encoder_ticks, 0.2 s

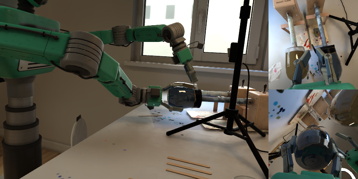R joints 86 4 62 81 -8 75 -3, 692 20 871, 100 10 0, -5 54 84, 88. L joints 99 8 82 54 82 69 57, 746 82 942, 47 -4 -88, 10 -99 10, 19. Torso joints 222. Camera 602 -862 1052, -11 98 -18, 99 12 5
3030,2088,2751,2973,1956,2903,2012,88,3180,2141,2982,2666,2980,2830,2691,19,222

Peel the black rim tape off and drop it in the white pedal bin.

3027,2088,2752,2968,1952,2897,2021,78,3176,2139,2981,2658,2980,2826,2685,19,221
